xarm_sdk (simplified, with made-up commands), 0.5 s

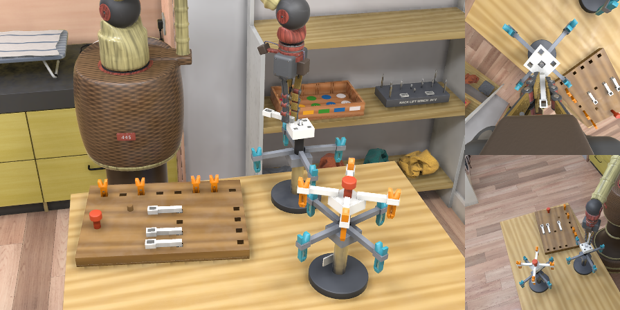R 532 478 260, 0 0 -100, 81 -59 0, 11. Camera 1973 252 1059, -84 5 -54, 6 100 0
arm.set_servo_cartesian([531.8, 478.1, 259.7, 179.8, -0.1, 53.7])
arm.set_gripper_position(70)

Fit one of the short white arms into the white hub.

arm.set_servo_cartesian([531.0, 477.9, 258.8, 179.8, -0.1, 53.7])
arm.set_gripper_position(155)
